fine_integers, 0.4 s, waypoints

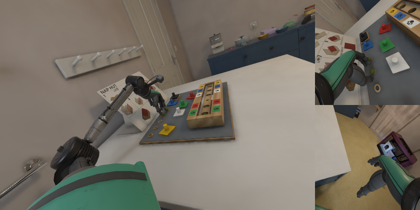R 475 -43 259, 0 0 -100, 100 0 0, 96, tips 15 -12 123, 21 106 124, 4 106 125, -13 107 122, -28 104 102. L 359 722 50, 0 1 -100, -59 -81 0, 36, tips 15 -21 124, 24 -72 125, 6 -72 125, -10 -40 66, -21 -39 60. Base. Head 72 11. Camera 218 89 290, 20 93 -30, 87 -31 -38
47490,-4319,25906,-22214,-22185,27,9600,1493,-1203,12306,2112,10564,12424,394,10632,12533,-1255,10667,12163,-2815,10435,10223,35886,72188,5022,-29820,9675,70,3566,1533,-2118,12408,2378,-7182,12524,613,-7186,12516,-1017,-3978,6594,-2123,-3892,5970,0,0,0,12587,1998

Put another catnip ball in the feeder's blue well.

47488,-4325,25877,-22213,-22184,32,9600,1492,-1200,12307,2112,10562,12425,393,10631,12533,-1256,10666,12164,-2816,10434,10224,35796,72221,2867,-29946,9577,209,2245,1538,-2642,12409,2379,-6322,12527,612,-6315,12519,-1021,-3986,6589,-2094,-3883,5976,3,1,-4,12584,1998
